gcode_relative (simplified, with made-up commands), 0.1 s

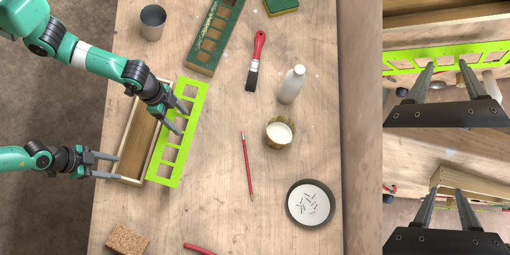R 335 64 59, 66 40 -63, -51 86 1, 40. L 445 253 98, 54 7 -84, -13 99 0, 55. Base. Camera 629 -410 1733, -8 37 -92, 91 40 8

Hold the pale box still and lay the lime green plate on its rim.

T2 G91 G1 X-15.3 Y-0.4 Z-5.1 A0.0 B0.0 C0.0 S50.4
